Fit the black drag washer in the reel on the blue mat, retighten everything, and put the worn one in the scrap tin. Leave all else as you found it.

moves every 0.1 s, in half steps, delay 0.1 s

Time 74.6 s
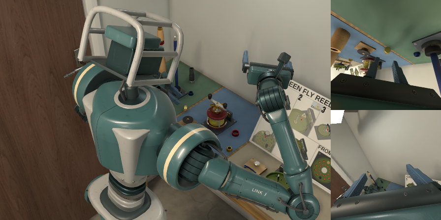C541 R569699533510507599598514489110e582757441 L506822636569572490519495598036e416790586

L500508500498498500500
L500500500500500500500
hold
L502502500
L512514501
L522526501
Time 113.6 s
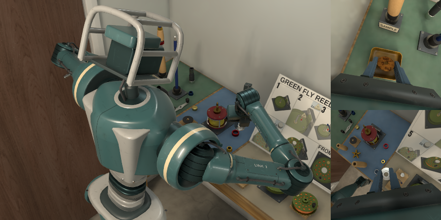C541 R557791559499591542600500503019e583758466 L463833672537585538572500430045e398742610

L498500500500500500510
L500500500500500500506
hold
hold
L500484500
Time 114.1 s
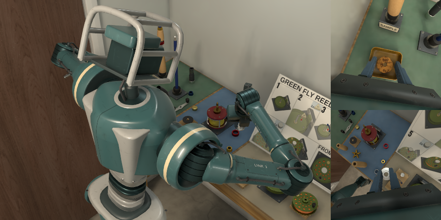C541 R557791559499591542600500503019e583758466 L463833672537585538572500430051e398742610

L498458498
L501434484
L508424458498500502500
L530436434498502502513
L559462415498502502500
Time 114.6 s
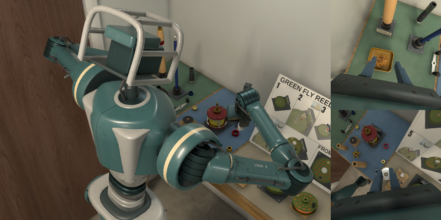C541 R557791559499591542600500503019e583758466 L464819666536585538572500430051e393734607

L582482404496502504500
L588488403496502504500
L585494407496502504500
L581502406496502504500
L581512408496504504500
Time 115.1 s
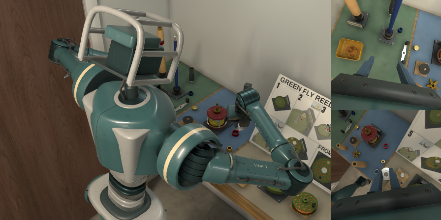C541 R557791558499591542600500503019e583758466 L485814641535587535570500429064e396737609

L577518414496504504500e561558519
L577524414494504504500
L573524416494504504500
L565524422496504506500
L549518441498502504500
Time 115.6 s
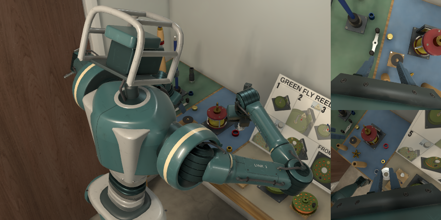C541 R557791559499591542600500503019e583758466 L505819617532590530568500427064e413754613

L532512464498502502500
L513506487
L502500498
hold
hold
L510514509
